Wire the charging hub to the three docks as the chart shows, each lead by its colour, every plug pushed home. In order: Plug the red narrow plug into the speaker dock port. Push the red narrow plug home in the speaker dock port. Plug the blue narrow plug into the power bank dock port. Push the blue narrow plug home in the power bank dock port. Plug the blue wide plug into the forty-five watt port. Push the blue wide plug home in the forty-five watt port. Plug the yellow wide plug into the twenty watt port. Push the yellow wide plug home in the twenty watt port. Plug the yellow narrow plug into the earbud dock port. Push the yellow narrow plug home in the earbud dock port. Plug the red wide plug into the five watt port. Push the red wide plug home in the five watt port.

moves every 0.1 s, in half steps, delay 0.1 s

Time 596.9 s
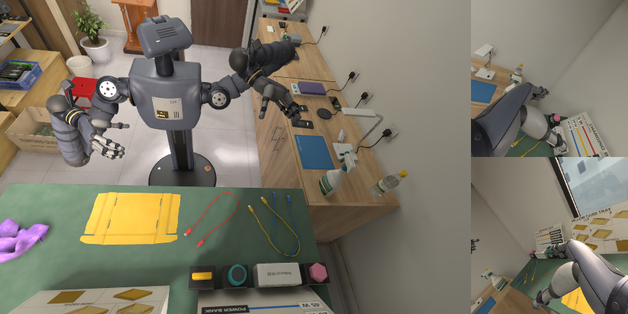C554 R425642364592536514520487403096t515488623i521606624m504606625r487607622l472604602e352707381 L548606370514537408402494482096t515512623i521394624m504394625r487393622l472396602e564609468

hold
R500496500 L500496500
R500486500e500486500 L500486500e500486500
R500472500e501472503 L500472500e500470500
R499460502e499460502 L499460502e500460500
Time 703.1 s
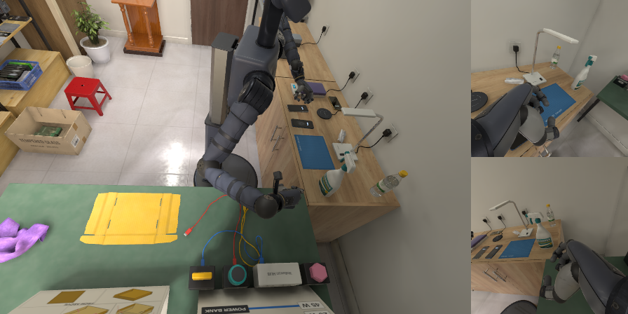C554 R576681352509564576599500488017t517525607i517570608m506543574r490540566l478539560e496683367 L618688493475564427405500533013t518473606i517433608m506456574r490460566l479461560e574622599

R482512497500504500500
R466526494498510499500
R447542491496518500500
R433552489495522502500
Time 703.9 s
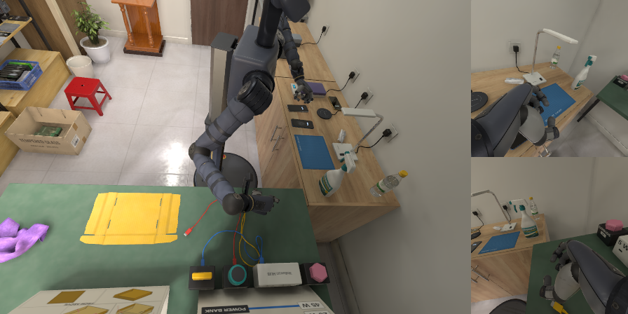C554 R555697348525571566594499466017t517525607i517570608m506543574r490540566l478539560e485685387 L618688493475564427405500532013t518473606i517433607m506456574r490460566l479461560e574622599

R439552490478518512500
R447554491478518512500
R459554494478518512500
R473552497478514512500
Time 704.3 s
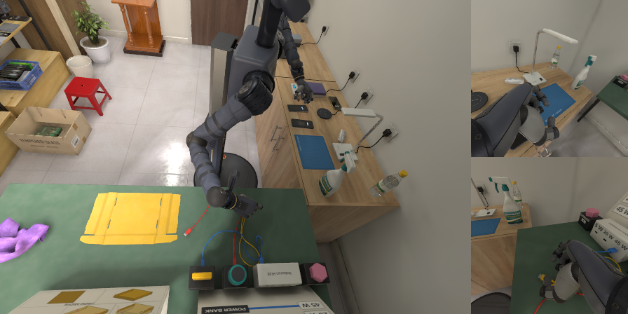C554 R542711345527584547587500451017t517525607i517570608m506543574r490540566l478539560e480685404 L618688493475564427405500533013t518473606i517433608m506456574r490460566l479461560e574622599

R487540499483510510500
R498528499491506507500
R503514499495504502500
hold
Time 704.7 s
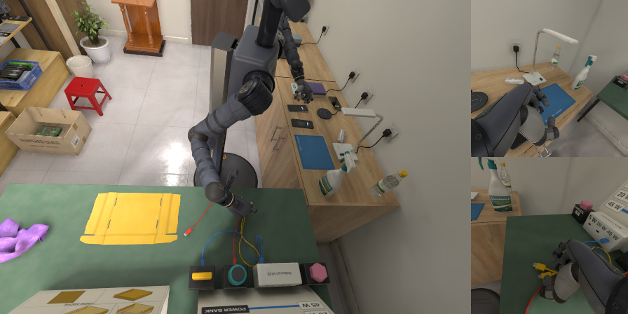C554 R540718344525589539584500446017t517525607i517570608m506543574r490540566l478539560e481686410 L618688493475564427405500533013t518473606i517433608m506456574r490460566l479461560e574622599

hold
hold
R512510507500498500500
R523522512500494500500
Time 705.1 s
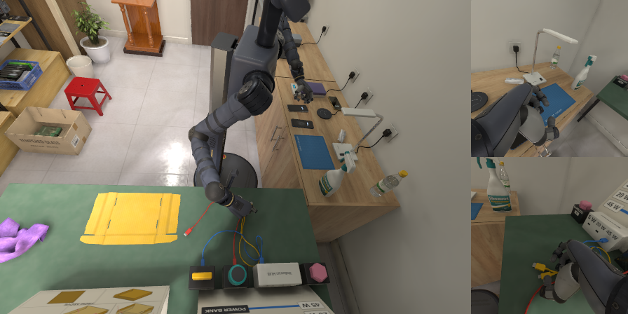C554 R541718344525589538584499446017t517525607i517570608m506543574r490540566l478539560e481686411 L618688493475564427405500533013t518473606i517433608m506456574r490460566l479461560e574622599

R529538514500492500500
R527550513500492500500
R516546509500494500500
R506532502500496500500e513510499
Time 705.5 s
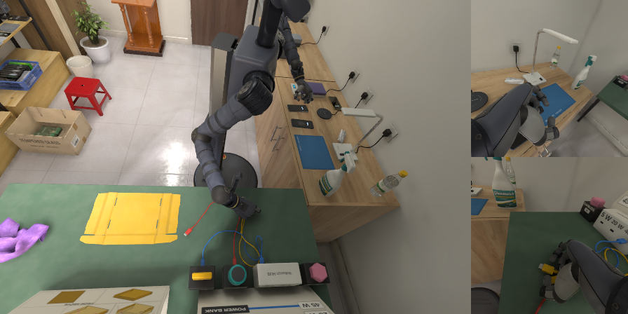C554 R546727348523589540587499451017t517525607i517570608m506543574r490540566l478539560e484688411 L618688493475564427405500532013t518473606i517433608m506456574r490460566l479461560e574622599

R500516500e509506499
hold
hold
Rt499499501
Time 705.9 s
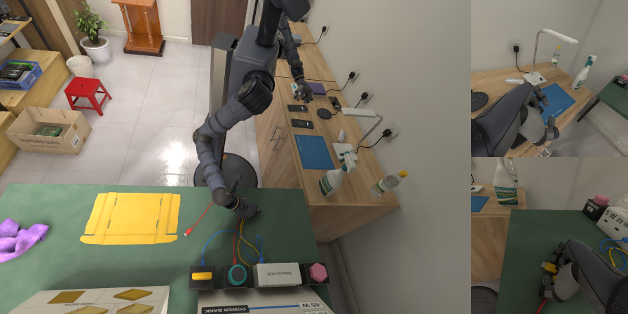C554 R547729348522589540588499452017t518525606i517569607m506543574r490540566l478539560e486689411 L618688493475564427405500532013t518473606i517433608m506456574r490460566l479461560e574622599

hold
R500508500500500500500t499503501i500496501
R498506499t499504501
R499506497i500495500
R499506497t499504500i500495500
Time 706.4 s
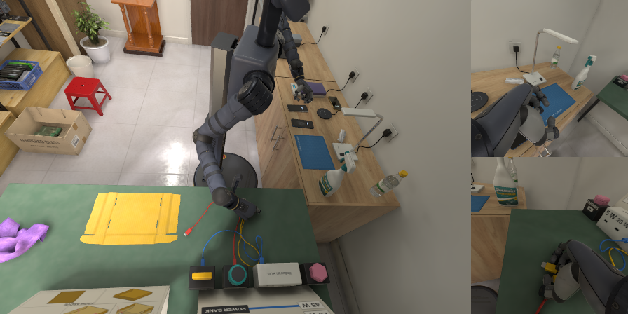C554 R546729347522589539588499452013t518526606i518566608m506543574r490540566l478539560e485689411 L618688493475564427405500533013t518473606i517433608m506456574r490460566l479461560e574622599

Ri500495500
Rt499503500i501495500
Rt499503500i501495500
Rt499503500i500495500
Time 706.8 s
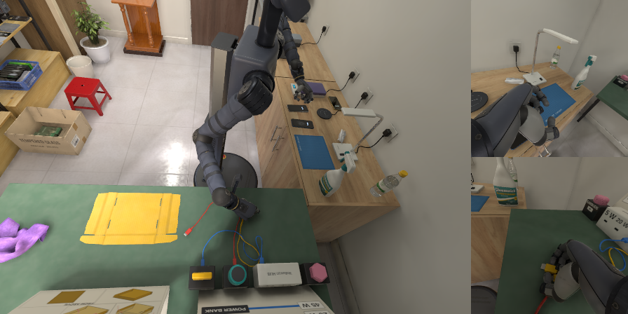C554 R546729347522589539588499452008t519529606i518561607m506543574r490540566l478539560e485689411 L618688493475564427405500533013t518473606i517433608m506456574r490460566l479461560e574622599

Rt499504500i499500500
Rt500506498i501494497m500500499r500500499l500500499
Rt501513494i503488493m500500497r500500497l501500497
Rt501518490i504482489
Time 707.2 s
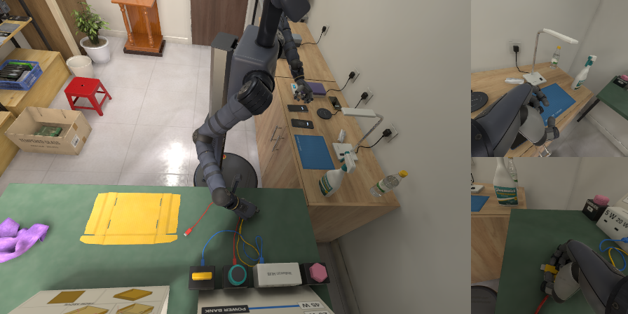C554 R546729347522589539588499452004t519532606i519559607m506543574r490540566l478539559e485689411 L618688493475564427405500533013t518473606i517433608m506456574r490460566l479461560e574622599

Rm500500497r500500497l501501497
Rt500519490i501480488m500500497r500500497l501500497
Rt501520489m500500497r500500497l500500498
Rm500500497r500500497l500500498
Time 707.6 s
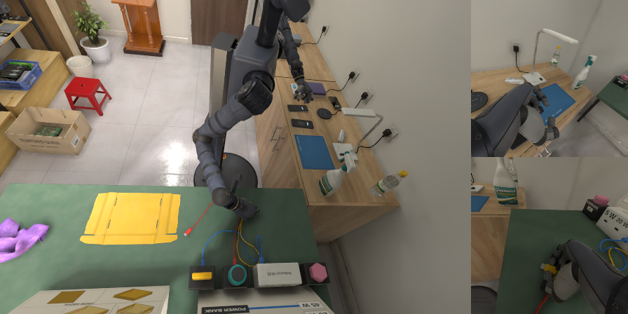C554 R546729347522589539588499452004t519533606i519559608m506543570r490540562l479540556e485689411 L618688493475564427405500533013t518473606i517433608m506456574r490460566l479461560e574622599

R500504500t501520488i504480487m500500497r500500497l500500498
R502500501
R506496500m500500497r500501498l500501498
R511486500
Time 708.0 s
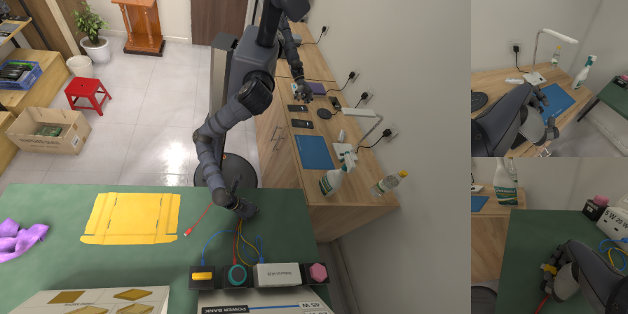C554 R547729347522589539588499452004t519532607i518559608m506543566r490540559l479540553e485689411 L618688493475564427405500532013t518473606i517433608m506456574r490460566l479461560e574622599

R517476501t500516490i504484489m500501497r500501498
R517470501503508497500t500512493i503488492l500501498
R517470501509520495500t499509495i502490494m500501498r499501498
R513476499511528494500m500501499l500501499
